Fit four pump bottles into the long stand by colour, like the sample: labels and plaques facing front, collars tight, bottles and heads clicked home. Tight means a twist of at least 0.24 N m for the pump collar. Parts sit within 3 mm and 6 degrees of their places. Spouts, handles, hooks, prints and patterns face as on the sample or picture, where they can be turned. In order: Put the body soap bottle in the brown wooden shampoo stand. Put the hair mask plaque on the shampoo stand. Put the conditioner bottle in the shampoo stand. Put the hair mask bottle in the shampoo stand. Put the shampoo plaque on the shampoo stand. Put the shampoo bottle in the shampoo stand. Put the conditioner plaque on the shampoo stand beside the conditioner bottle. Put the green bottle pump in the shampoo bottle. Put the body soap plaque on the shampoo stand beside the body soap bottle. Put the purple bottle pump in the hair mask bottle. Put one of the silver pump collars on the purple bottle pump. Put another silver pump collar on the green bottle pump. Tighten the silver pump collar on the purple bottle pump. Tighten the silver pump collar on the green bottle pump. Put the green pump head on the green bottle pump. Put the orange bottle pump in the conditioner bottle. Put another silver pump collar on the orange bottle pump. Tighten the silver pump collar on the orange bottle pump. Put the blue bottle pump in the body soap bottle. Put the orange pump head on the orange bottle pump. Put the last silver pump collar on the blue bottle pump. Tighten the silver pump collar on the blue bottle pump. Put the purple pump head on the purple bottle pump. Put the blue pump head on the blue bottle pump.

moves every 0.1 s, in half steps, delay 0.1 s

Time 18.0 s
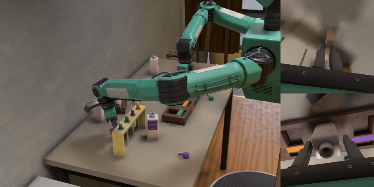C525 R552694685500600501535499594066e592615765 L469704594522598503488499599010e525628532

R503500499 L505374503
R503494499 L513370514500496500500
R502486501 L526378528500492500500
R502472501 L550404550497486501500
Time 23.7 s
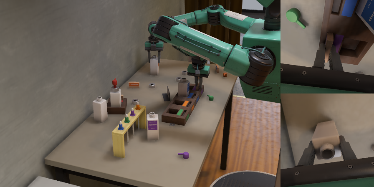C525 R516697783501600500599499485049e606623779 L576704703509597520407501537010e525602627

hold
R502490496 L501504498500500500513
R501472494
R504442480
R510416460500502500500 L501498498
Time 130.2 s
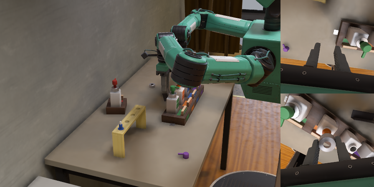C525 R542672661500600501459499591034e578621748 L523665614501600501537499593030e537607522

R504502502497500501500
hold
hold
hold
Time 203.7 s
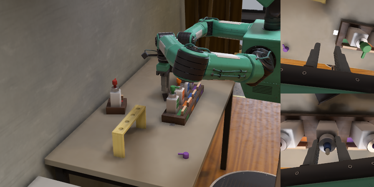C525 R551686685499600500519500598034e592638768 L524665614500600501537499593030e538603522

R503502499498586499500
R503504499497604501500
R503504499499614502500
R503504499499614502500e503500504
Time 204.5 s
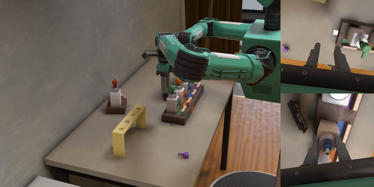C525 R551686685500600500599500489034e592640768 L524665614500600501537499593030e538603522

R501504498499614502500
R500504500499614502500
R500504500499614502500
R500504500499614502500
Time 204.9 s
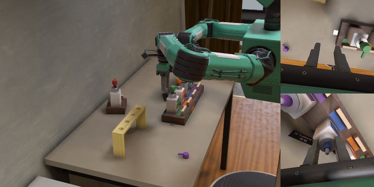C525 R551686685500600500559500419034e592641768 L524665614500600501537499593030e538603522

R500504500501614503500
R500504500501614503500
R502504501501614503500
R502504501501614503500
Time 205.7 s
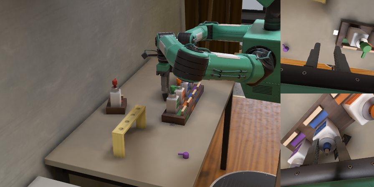C525 R551686685499600500409500458034e592645767 L524665614500600501537499593030e538603522

R502504501500598500500
R502504501500578500500
R502504501500544500500
hold
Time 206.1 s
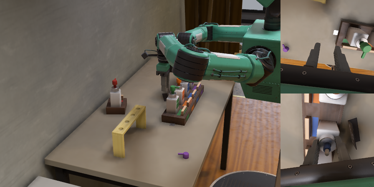C525 R551686685500600500401500511034e592646767 L524665614500600501537499593030e538603522

R502504501500502500500
hold
R502504501500500500514 L503502499
L504502493500498500500
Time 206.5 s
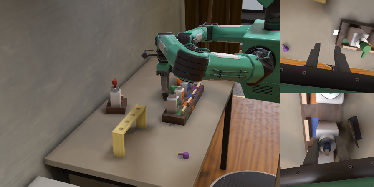C525 R551686685500600500401500514036e592647767 L524665614500600501537499593030e538603522

R502500501 L507502483
L511508467500496500500
R503500499502494501500 L515516451500492500500
R503502499502470501500 L518530433500490500500
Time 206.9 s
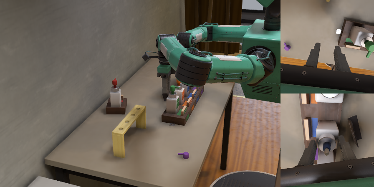C525 R551687685500600501401499513048e592646767 L525667608500600501534499594030e542607516

R503500499500442500500 L523542419500490500516
R503500499500414500500 L526554414500488500500
R501502498500396500500e499486502 L527560417500488500500
R500502500500388500500 L525566420498488499500
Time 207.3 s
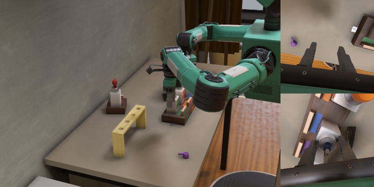C525 R551687685499600501410500457048e592645767 L530677590500600502526498597046e556625501

R502500501500386500500 L526572423498490499500
R502500501500386500500 L527572426500490500500
R502502501500384500500 L529572425500490500500e603562460
R502502501500386500500 L529568422497488501500
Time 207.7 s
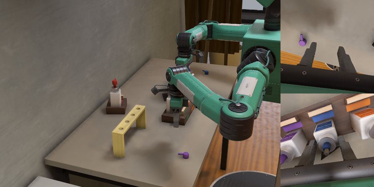C525 R551686685499600500461500408048e592643767 L534690576500600502519498598046e571639493

R504502502500386500500 L529562420497488501500
R502500501500386500500 L527550433499490502500
R503500499500386500500e501488503 L524540447500494500500
R502502501500384500500 L516528466500496500500
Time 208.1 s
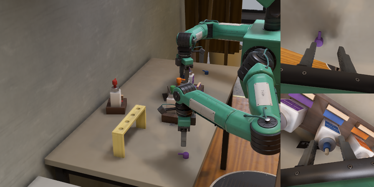C525 R551686685499600500542501409048e592642767 L539702561500600501512499599046e594648487

R502502501500386500500 L508516481
R502502501500386500500 L505508491
R502500501500386500500
R502502501500386500500
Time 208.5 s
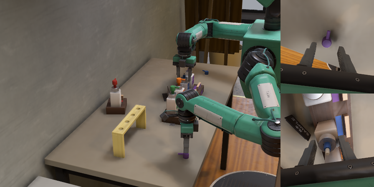C525 R551686685499600500596501471048e592641768 L541705557500600501510499599046e602650486

R502502501500386500500
R502502501500386500500
R503500499500388500500
R503500499500386500500e498488499
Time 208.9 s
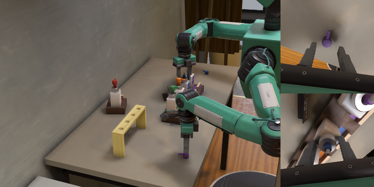C525 R551687685499600500586501551048e593640768 L541705557500600501510499599046e602650486

R502500501500388500500
R502502501500402500500
R504502502500424500500
R504502500500456500500
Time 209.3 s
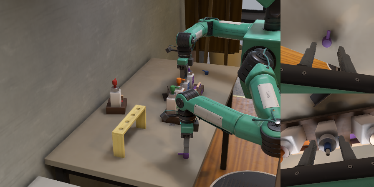C525 R551687685500600500528500596048e592638768 L541705557500600501510499599046e602650486

R503500499500484500500
hold
R502502501500500500477
hold
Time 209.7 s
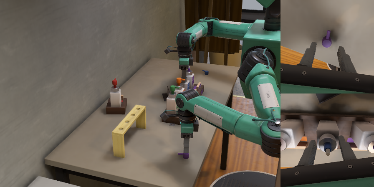C525 R551686685500600500516500599047e592638768 L541705557500600501510499599046e602650486

hold
hold
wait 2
R502502501500528500500 L503510499500498500500
R502502501500558500500 L501520498500496500500
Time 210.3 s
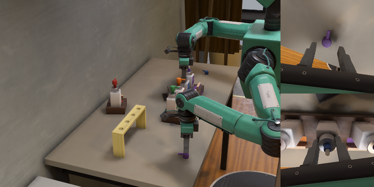C525 R551686685500600500516500599034e592638768 L541705557500600501510499599046e602650486

R502502501500586500500 L501534498
R502504501500604500500 L501544498
R502504501500614500500 L503538499
R502504501500614500500 L502524501499500502460e489482499
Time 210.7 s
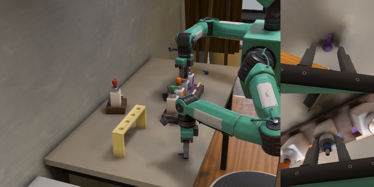C525 R551687685500600500574500568034e593639768 L541713556500600501508499600046e601648486

R502504501499614502500 L502514501499500502460
R502504501499614502500 L502506501500500500460
R502504501500616500500 L502502501500500500476
R502504501500614500500
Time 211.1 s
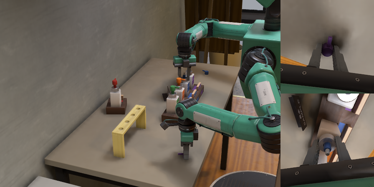C525 R551687685499600500600501501034e593640768 L541715557500600501508499600023e600646486

R502504501499614502500
R502504501499614502500
R502504501500616500500
R502504501500620500500
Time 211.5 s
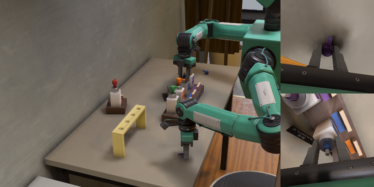C525 R551687685499600500570501428035e593642768 L541715557500600501509499600023e600646486

R500504500500620500500
R502504501500620500500
R502504501500618500500
R502504501500620500500
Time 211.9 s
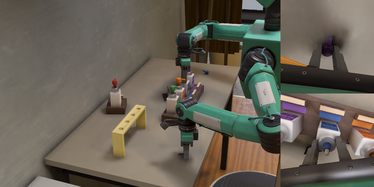C525 R551687685499600500494500400036e593644767 L541715557500600501509499600023e600646486

R502504501500618500500
R502502501500616500500
R503502499500600500500
R502502501500580500500
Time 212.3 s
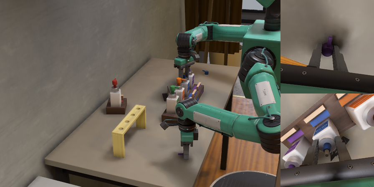C525 R551687685499600500422500437036e593645767 L541715557500600501509499600023e600646486

R502502501502546501500
R502502501500518500500
hold
hold
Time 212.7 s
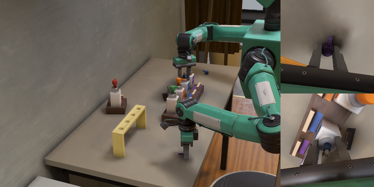C525 R551687685499600501405500469034e592646767 L541715557500600501509499600023e600646486

R503502499500514500500
R503502499500526500500
R503502499500534500500
R502502501500534500500
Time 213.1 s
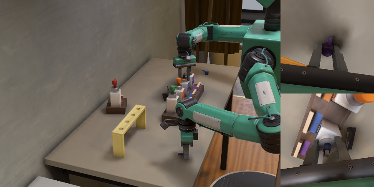C525 R551687685499600501403500476034e592646767 L541715557500600501509499600023e600646486

R502502501500524500500
hold
hold
R502502501500504500517 L502488501
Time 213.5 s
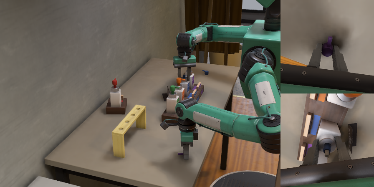C525 R551687685500600501401500490035e592647767 L541715557500600501509499600023e600646486

L500470504500498500500
L494438519500488500500e483502502
L488410539500476500500e453500507
L480394562500464500500e413484514
